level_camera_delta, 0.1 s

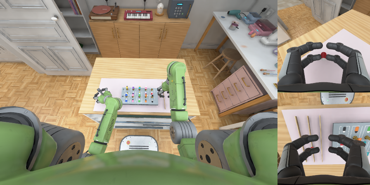R 195 643 334, 0 100 -8, -100 0 2, 23, tips 19 -20 131, 18 19 130, -18 20 131, -18 -19 130. L -302 680 365, -63 53 57, 68 1 74, 7, tips 18 13 130, 18 -10 130, -18 -14 131, -18 14 131. Base. Camera 754, 0 87 48, 100 0 0

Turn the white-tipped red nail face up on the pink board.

R500500500i500500500m500500500r500500500 L502511500525500525499t500501500i500500500m500504498r500496498 B500500500
